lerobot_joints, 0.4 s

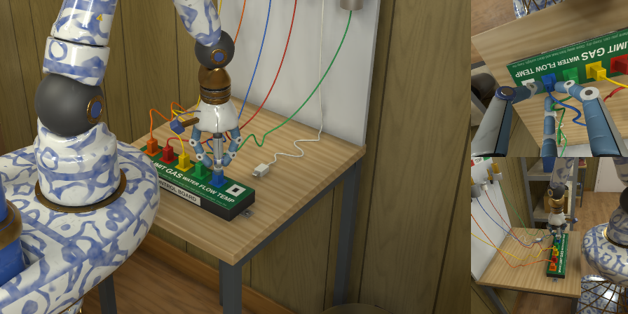R joints -12 25 -26 138 27 22 -81, 352 -68 820, -2 -2 -100, 72 69 -2, 22, tips 0 -20 146, 16 9 146, -16 9 146. Torso joints 509. Camera -647 -910 1717, 65 52 -56, 62 -78 0
{"j1.pos": -11.8, "j2.pos": 25.0, "j3.pos": -26.2, "j4.pos": 138.4, "j5.pos": 26.7, "j6.pos": 21.7, "j7.pos": -81.3, "grip.pos": 15, "thumb_x.pos": 0.0, "thumb_y.pos": -20.2, "thumb_z.pos": 146.3, "index_x.pos": 15.8, "index_y.pos": 9.3, "index_z.pos": 145.9, "middle_x.pos": -15.8, "middle_y.pos": 9.1, "middle_z.pos": 145.9, "t1.pos": 509.0}

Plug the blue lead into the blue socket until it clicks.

{"j1.pos": -24.9, "j2.pos": 27.6, "j3.pos": -40.7, "j4.pos": 129.1, "j5.pos": 19.9, "j6.pos": 39.1, "j7.pos": -63.3, "grip.pos": 21, "thumb_x.pos": 0.0, "thumb_y.pos": -23.2, "thumb_z.pos": 147.2, "index_x.pos": 20.4, "index_y.pos": 12.6, "index_z.pos": 147.0, "middle_x.pos": -19.8, "middle_y.pos": 11.0, "middle_z.pos": 146.6, "t1.pos": 510.1}
